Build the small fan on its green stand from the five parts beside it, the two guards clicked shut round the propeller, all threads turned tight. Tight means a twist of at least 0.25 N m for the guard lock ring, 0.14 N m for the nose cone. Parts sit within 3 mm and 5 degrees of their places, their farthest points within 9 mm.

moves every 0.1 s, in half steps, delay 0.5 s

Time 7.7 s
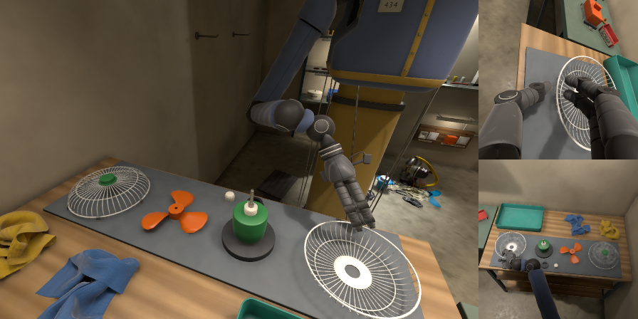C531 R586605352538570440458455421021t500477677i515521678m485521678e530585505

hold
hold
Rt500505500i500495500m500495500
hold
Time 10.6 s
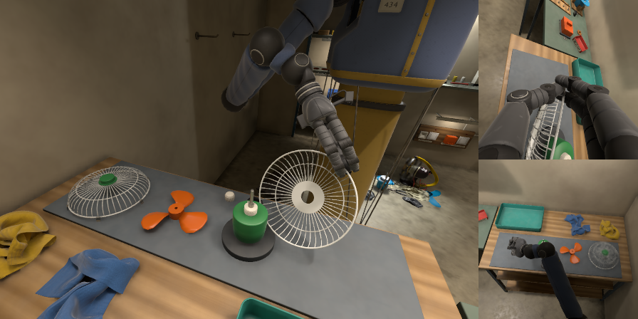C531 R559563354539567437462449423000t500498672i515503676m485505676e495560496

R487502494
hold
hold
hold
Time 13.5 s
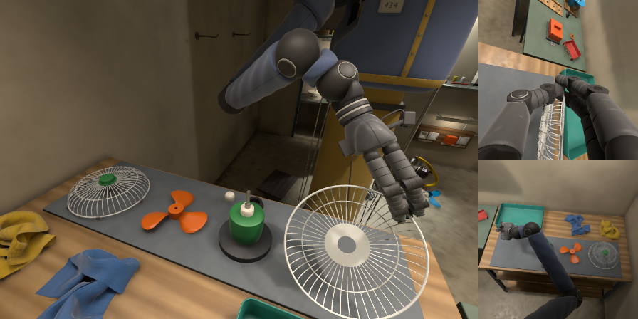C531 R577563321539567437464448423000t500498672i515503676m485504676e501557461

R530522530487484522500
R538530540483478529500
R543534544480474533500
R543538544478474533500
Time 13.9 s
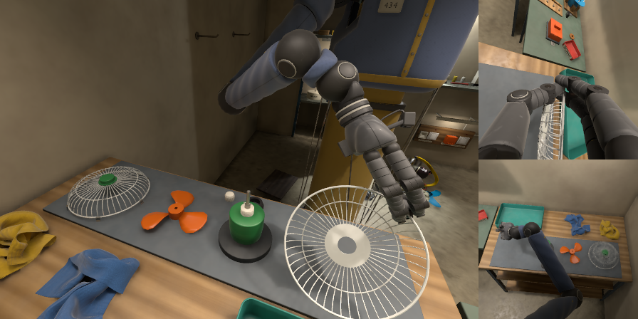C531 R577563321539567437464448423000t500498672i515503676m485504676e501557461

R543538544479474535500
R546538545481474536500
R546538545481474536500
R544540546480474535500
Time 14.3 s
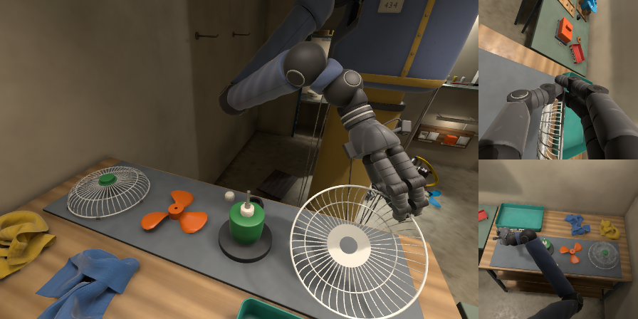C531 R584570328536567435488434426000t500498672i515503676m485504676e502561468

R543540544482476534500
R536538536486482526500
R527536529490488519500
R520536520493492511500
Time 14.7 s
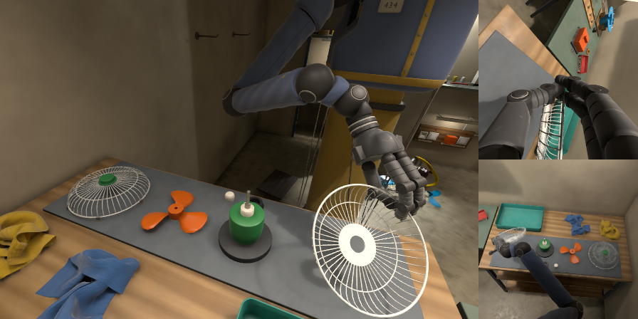C531 R593579338531566432522425437000t500498672i515503676m485504676e505566479

R516534515496496506500
R513536512
R513536512
R506528511
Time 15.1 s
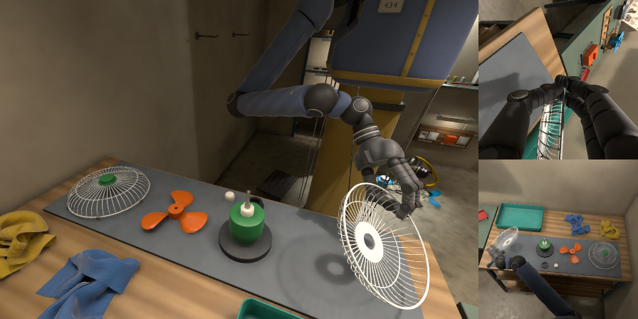C531 R601589346527565429545426449000t500498672i515503676m485504676e509572490

R498522511
R489512510
R484506510
R484506510
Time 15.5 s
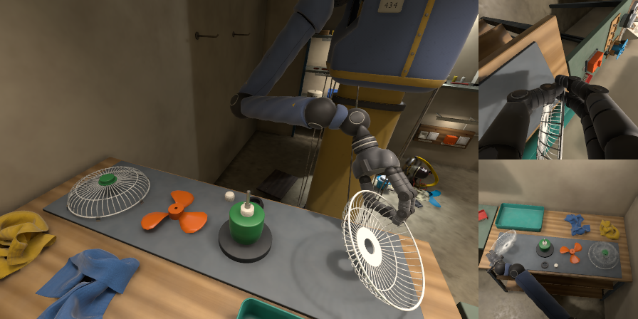C531 R603597349527565429548427451000t500498672i515503676m485504676e512575497

R488506508
R493504505
hold
hold
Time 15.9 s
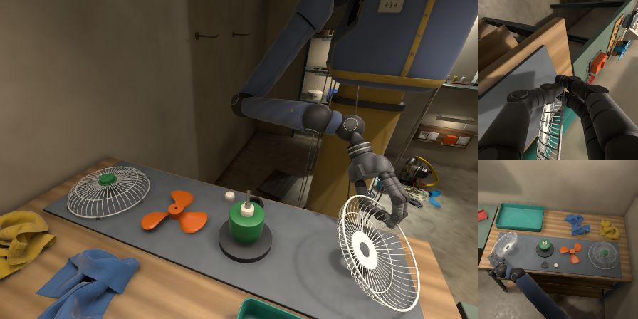C531 R601601351527565429547427451000t500498672i515503676m485505676e511574502

hold
hold
R495502504t500524484i500479488m500477487
R488506508t500519488i500483491m500481490
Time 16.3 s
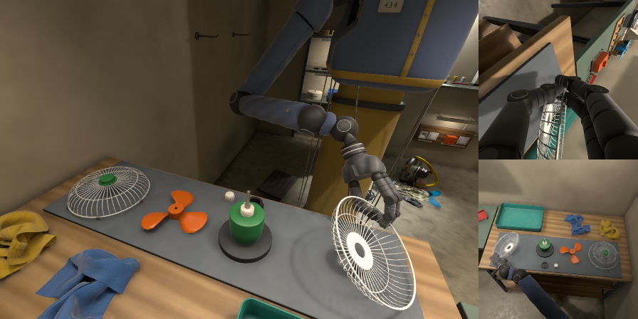C531 R599602352527564429547426452000t500498672i515503676m485505676e510574504

R484508510t500515492i500487494m500485493
R487510511t500510496i500491496m500489495
R489512510t500506497i500494497m500492496
R488512508t500505498i500494498m500493497
R487512507t500504499i500495498m500493497
R487512507t500504499m500494497e485486512
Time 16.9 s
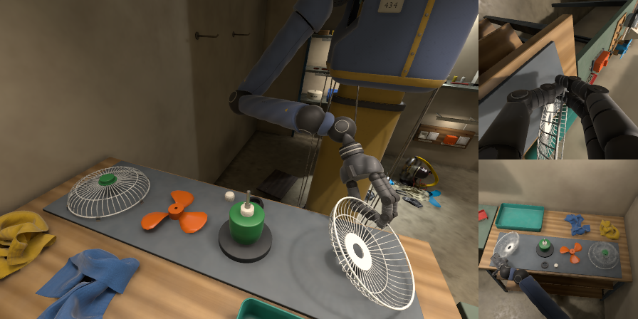C531 R597603353527564429547426452000t500498672i515503676m485505677e509572506

R487512507t500503499i500496498
R489510506t500502500m500494498
R496506506m500494498
Ri500497499
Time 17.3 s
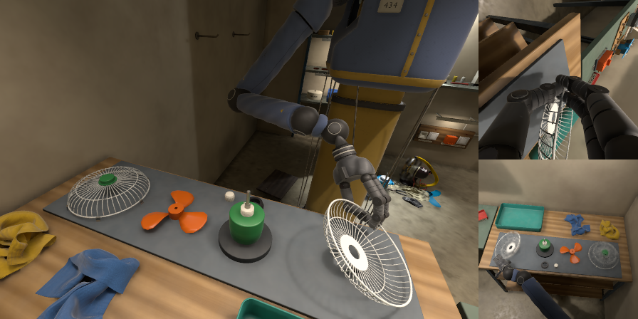C531 R593606355527565429547426452000t500497673i515505677m485506677e507571510

Rt500501500i500498499m500495498
Rt500500501m500496498
Ri500499499
Rt500499500
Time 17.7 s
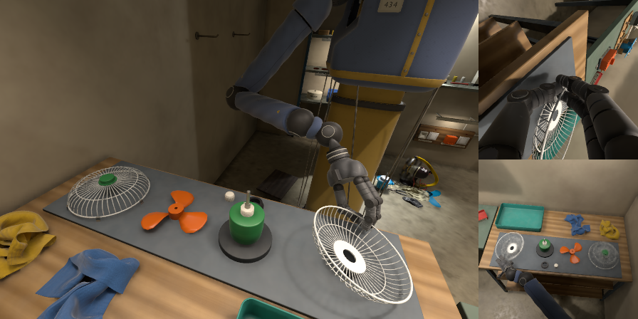C531 R590609356527565429547427451000t500496674i515505677m485507678e506570512

Ri500499500m500497499
hold
Rt500501500i500498499m500495498
Rt500496501i500503500m500500499
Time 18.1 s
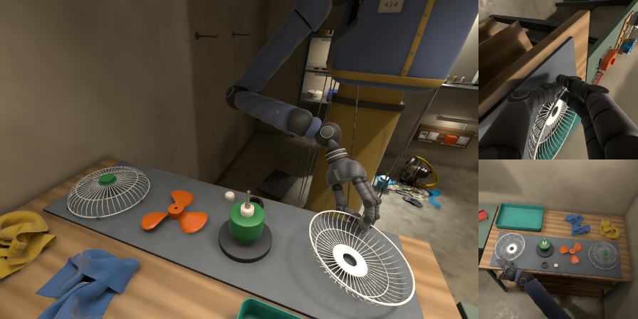C531 R590609356527565429547427451000t500496675i515505677m485508678e506570512

Rt500488501i500511500m500508499
Rt500482502i500516501m500513500
Rt500484501m500513500
Rt500489501m500510500
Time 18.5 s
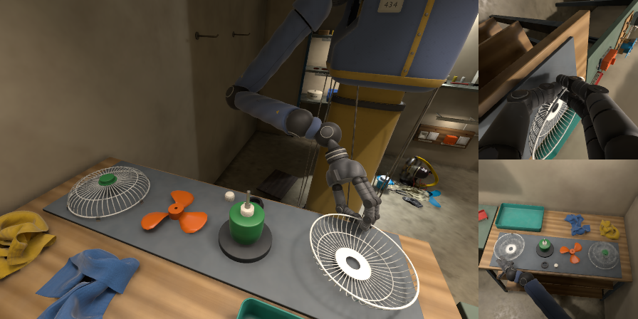C531 R590609356527565429547427451000t500495675i515505678m485508678e506570512

Rt500496500m500504500
Rt500500501m500501500
Rt500501500
R504488505504506492500t500501500m500499500
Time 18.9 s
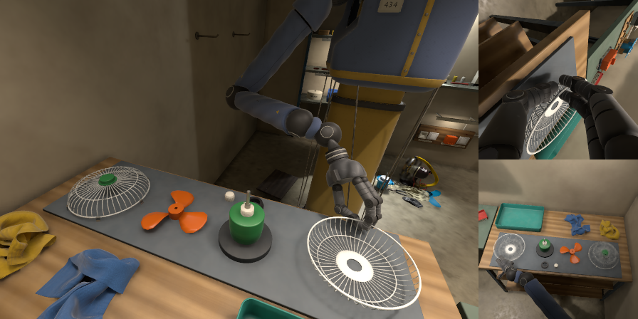C531 R590609356527565429547427451011t500482676i515516678m485516678e506570512

R507478508507510485500
R505476509509512484500
R502480506510514481500
R501486504512514481500
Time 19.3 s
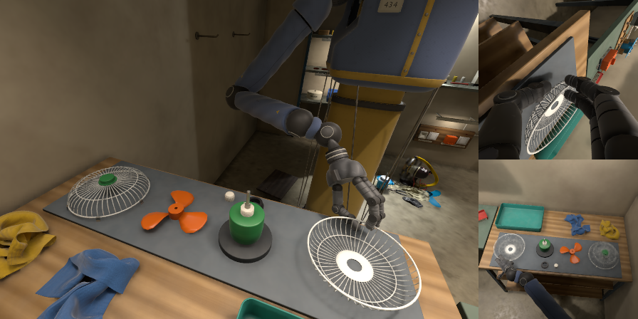C531 R590609356527565429548427451023t500476677i515521679m485522678e506570512

R501488504513516478500
R499486503515522471500
R497486503521528465500
R495488504524530462500
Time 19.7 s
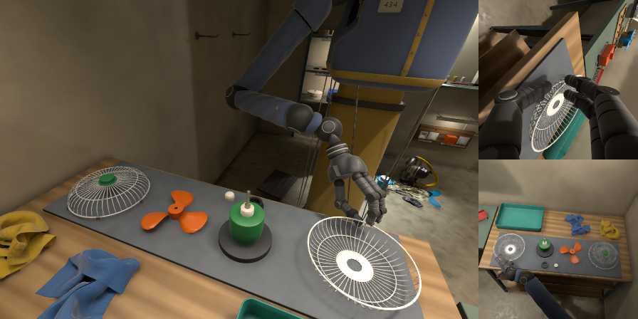C531 R591605358529566430533425443022t500477677i515521679m485522678e505569511

R493488505526532461500
R493488505526534461500
R495488504526530465500
R497490503520522474500
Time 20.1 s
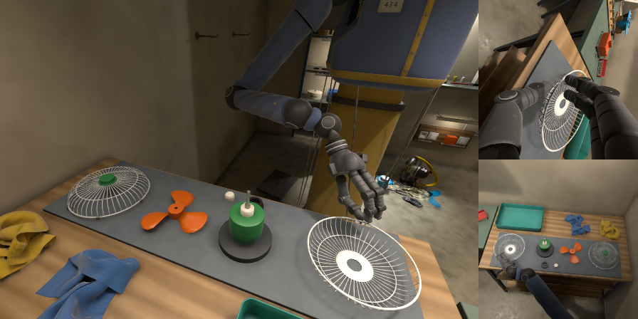C531 R590602358532567433506428430022t500477677i515521679m485521678e505569509

R498494501513516483500
R501496502507508491500
R503496501
R502496499500500500500
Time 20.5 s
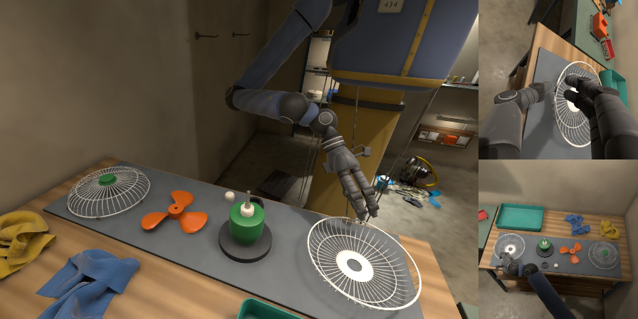C531 R588600359536569438469446422022t500477677i515521679m485521678e505569506

hold
hold
R504512494
R505526485
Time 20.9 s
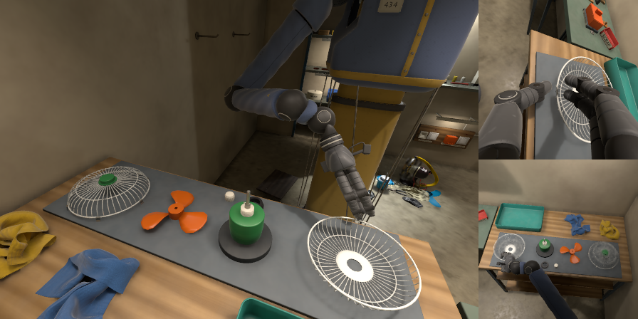C531 R588599359538570440459455421022t500477677i515521679m485521678e504569505

R505530483
R501528485
R498524488
R497520491
R499512496
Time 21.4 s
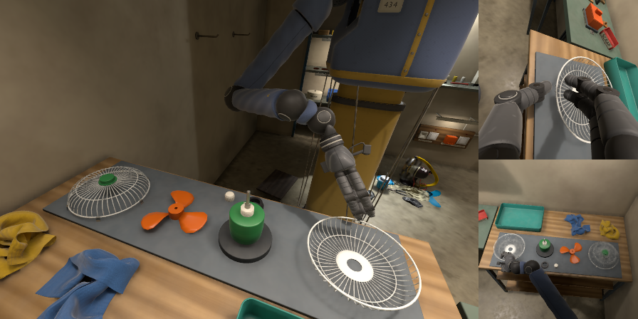C531 R588602358538570440459455421022t500477677i515521679m485521678e506570505

hold
R502498499
hold
hold
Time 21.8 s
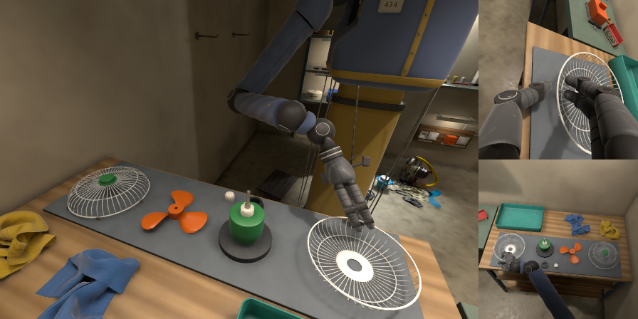C531 R588608355538570440459455421022t500477677i515521679m485521678e508572505

hold
Rt500505500i500494500m500496501
hold
Rt500505500i500494500m500495500
Rt500505500i500494500m500494500
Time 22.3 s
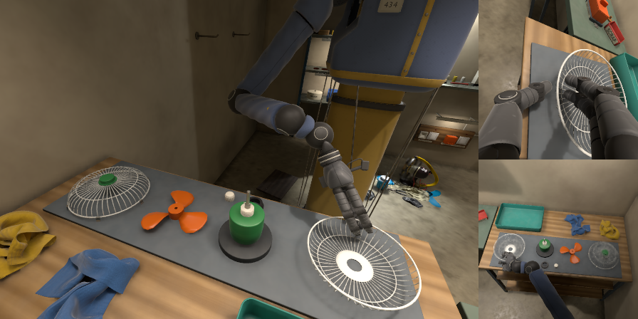C531 R587609354538570440459455421022t500477677i515521679m485521678e509572505

Rt500505500i500494500m500494500
Rt500505500i500494500m500494500
Rt500505500i500494499m500494499
Rt500501499i500498499m500497499
Rt500514493i500487494m500489495
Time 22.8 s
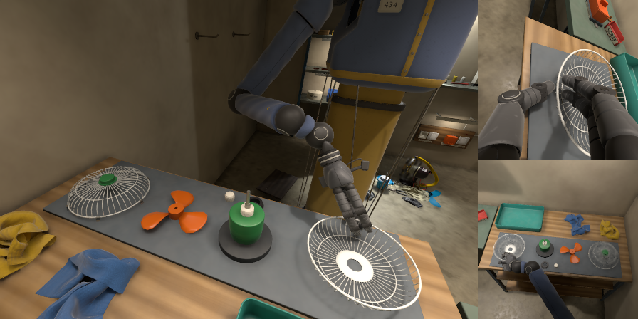C531 R587609354538570440459455421010t500483677i515514679m485516678e509572505

Rt500528484i500476488m500480490
Rt500537476i500468482m500473485
hold
R503490501498500501500t500531481i500473485m500476487
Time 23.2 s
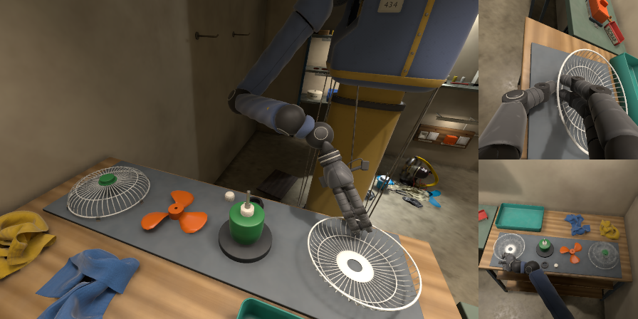C531 R587609354538570440459455421002t500486677i515511679m485510678e509572505

R503478503495500504500t500526486i500477489m500480490
R503470503491500505500t500525487i500478489m500481491
R504464501491500503500t500526486i500476488m500480490
R504454501492500503500t500529483i500473486m500477488
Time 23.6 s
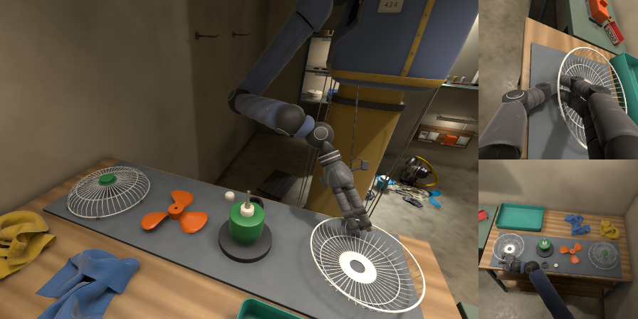C531 R587609354538570439459454421000t500489675i515509678m485508677e509572505

R503444501t500532480i500470483m500474485
R503446501t500534478i500469482m500473484
R502458499
R502472499t500533479
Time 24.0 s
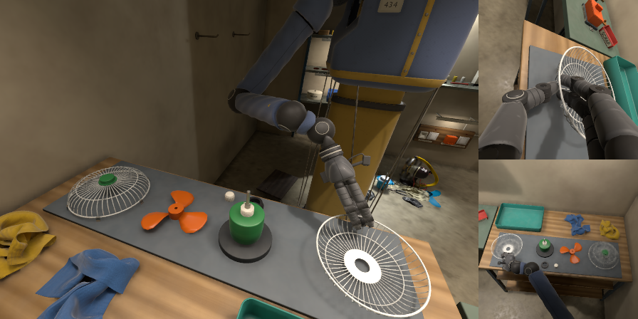C531 R587603354536568436460449424000t500489675i515509678m485508677e508572507

R503486501
hold
hold
hold
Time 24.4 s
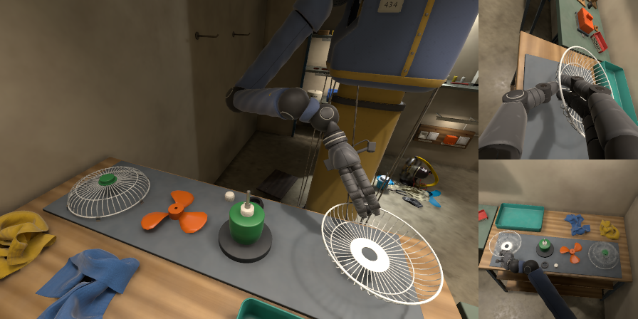C531 R587593354535567435460448425000t500490675i515509678m485507677e505569503

hold
R494476502498500501500
R486450503496498501500
R476426504496498499500
R469414507495498498500
R454410508495496498500
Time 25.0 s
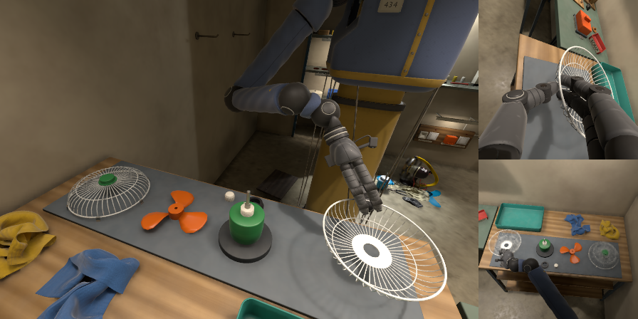C531 R587592354536567435460448425000t500490675i515509678m485507677e505569502

R439420509495496498500
R420442509493496498500
R409466513493496498500
R405484515t500533480i500468481
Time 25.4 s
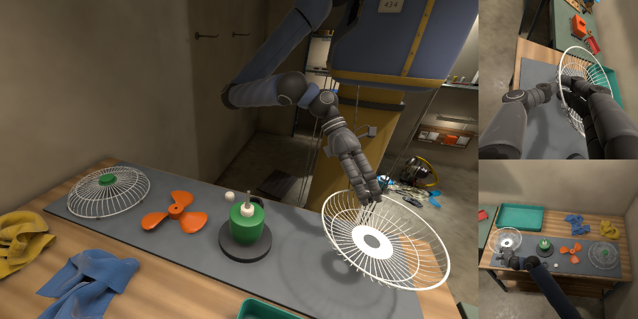C531 R583580355536565433460446426000t500490675i515509678m485507677e497562500

R413496512496498499500
R433502509496498499500
R457500505496498499500
R480498503
